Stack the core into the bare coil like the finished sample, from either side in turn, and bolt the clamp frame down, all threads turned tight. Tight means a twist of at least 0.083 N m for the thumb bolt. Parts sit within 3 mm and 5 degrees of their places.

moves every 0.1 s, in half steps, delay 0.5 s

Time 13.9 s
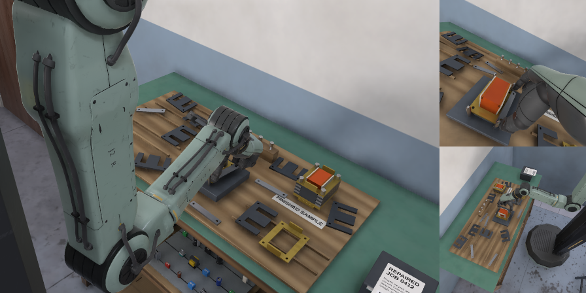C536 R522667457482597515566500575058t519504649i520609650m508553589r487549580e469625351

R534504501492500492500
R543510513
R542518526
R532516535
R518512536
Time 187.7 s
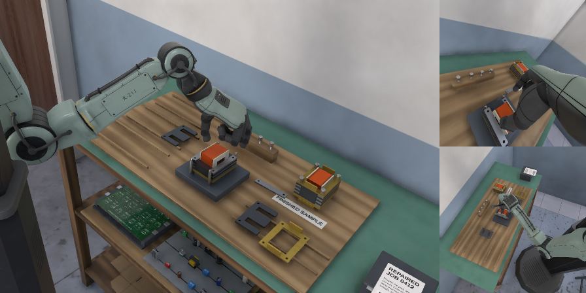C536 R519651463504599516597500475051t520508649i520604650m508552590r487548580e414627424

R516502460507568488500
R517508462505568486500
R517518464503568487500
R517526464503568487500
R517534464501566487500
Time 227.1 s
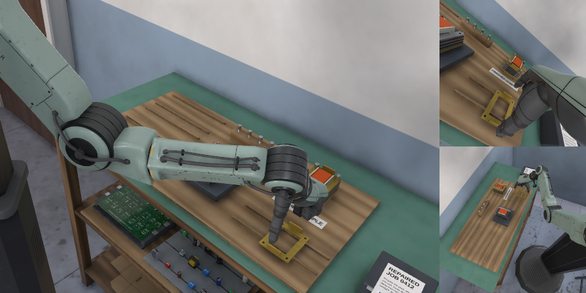C536 R554662408501600500566499575075t519493648i519620650m508552590r487548580e454608401

R500538500
R500534500
R498526501
R498516501
R500510500
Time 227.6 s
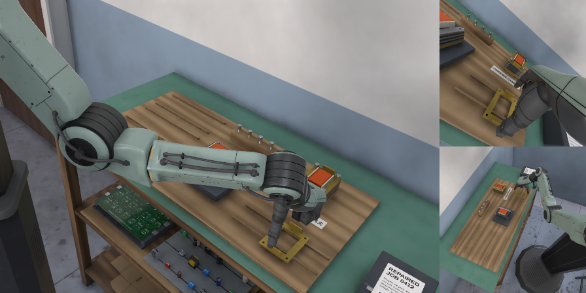C536 R554667408500600500566500575075t519493648i519620650m508552590r487548580e454608401

hold
R500500500
hold
hold
Rt500504500i500497500
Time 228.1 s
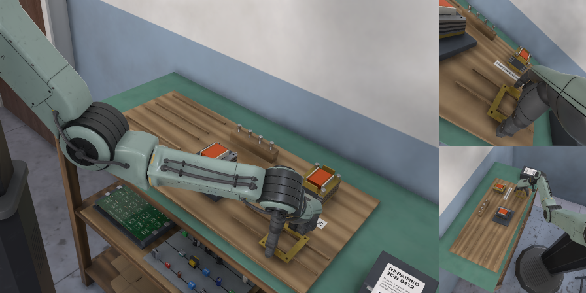C536 R554675408500600500566500575075t519493648i519620650m508552590r487548580e454608401

Rt500507500i500493500
Rt500510500i500491500
Rt500510500i500491500
Rt499500500i500495500
Rt500509501i501491501m500500499r500500499
Rt500521501i501481501m500500496r500500496
Rt502533499i502471500
Rm500500496r500500496
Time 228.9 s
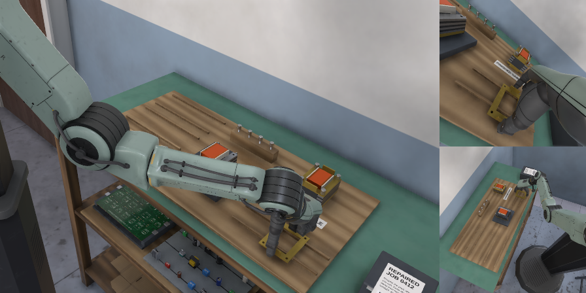C536 R554675408501600500566500575064t520499649i519613650m508552590r487548580e454608401

Rt502532498i502470499m500500496r500500497
Ri502469499m500500496r500500497
Rt501530499m500500496r500501497
Rm500500496r500501497
hold
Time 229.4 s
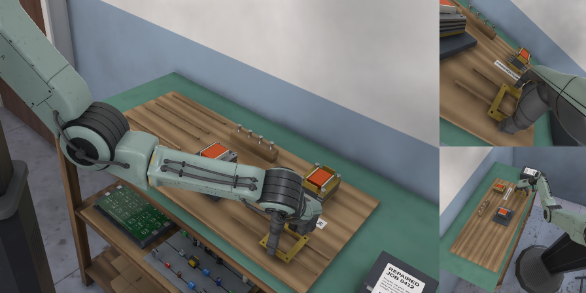C536 R554675408501600500566500575061t519501649i519610650m508552586r487548577e454608401

Rm500500497r500501497
hold
Rm500501498r500501497
R500498500
R500496500
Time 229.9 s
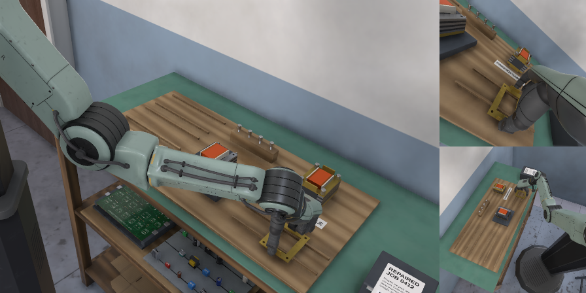C536 R554675408501600500566499575060t520502649i519611650m508552580r487549572e454608401

R500492500
R500488500
R498482501
R495474504
R487466514
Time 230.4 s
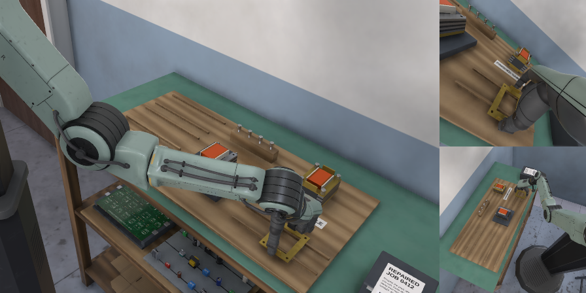C536 R554675408501600500566500575061t520502649i519611650m508553577r486551568e454608401

R474460534
R460460552
R446462569
R439464579
R438466583501500502500
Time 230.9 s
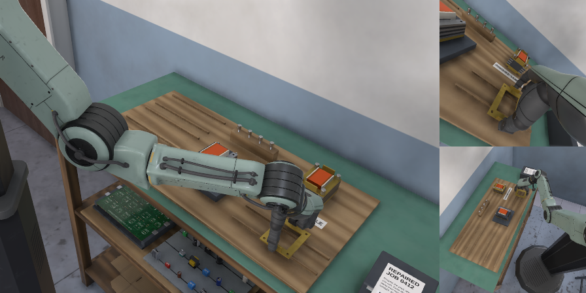C536 R554671408501600500566499575061t520502649i519611650m508553576r486551567e453609401

R437466582
R437466582
R436470584
R436476584
R435482582501500502500
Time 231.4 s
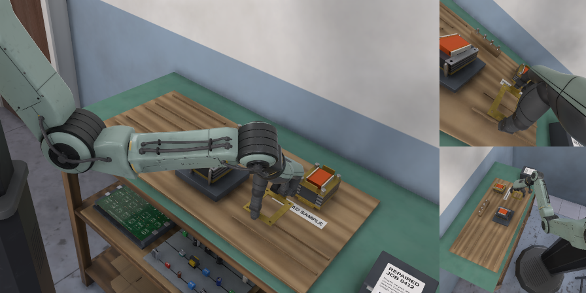C536 R542660424501600500566499575061t520502649i519611650m508553576r486551567e441617408

R439488579
R448494568
R464498549
R477498529
R491498513
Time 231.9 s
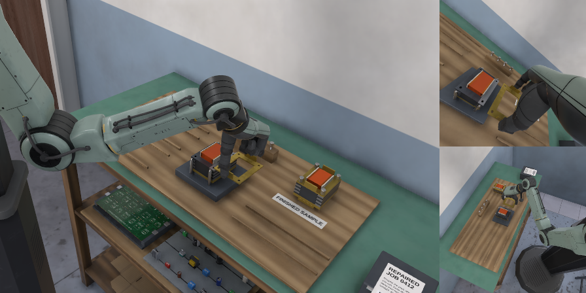C536 R525652447501600499566500575061t520502649i519611650m508553576r486551567e427624416

hold
hold
hold
R499508498
R498514499
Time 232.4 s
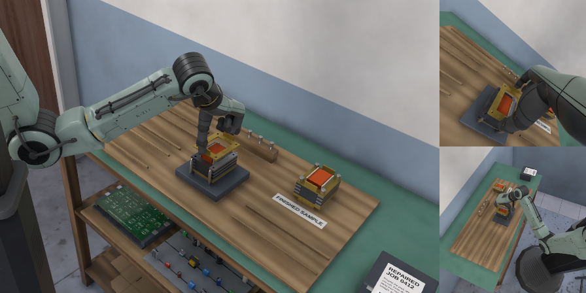C536 R512650463500600499566500575061t520502649i519611650m508553576r486551567e419626420

R498516499
R498512499
R499506498
R500502500
hold
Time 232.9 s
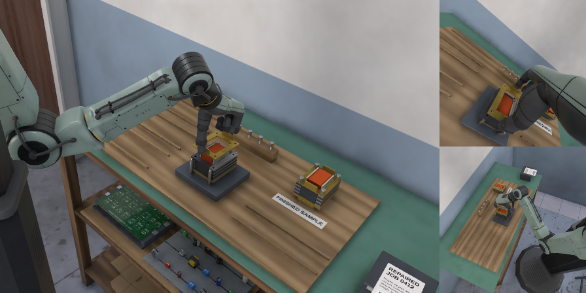C536 R512651464500600500566500575061t520502649i519611650m508553576r486551567e418626420

hold
hold
R500502500
R500504500
R500506500
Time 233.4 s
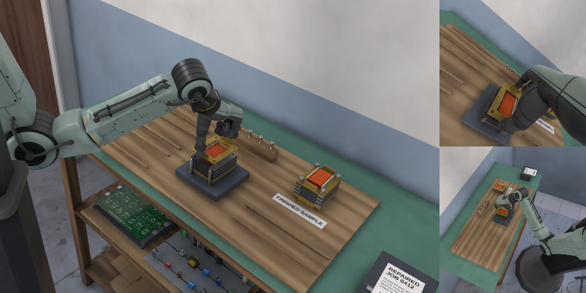C536 R512653463500600500566500575061t520502649i519611650m508553576r486551567e417627420

R500508500499500498500
R500510500
R500510500
R500510500
R498508501
R498506501
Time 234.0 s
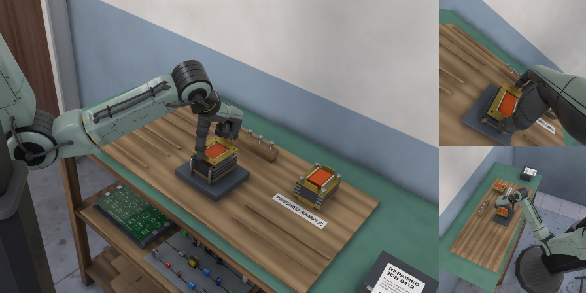C536 R512655463500600500566500575061t520502649i519611650m508553576r486551567e417627420

R500504500
hold
R500500500
hold
hold
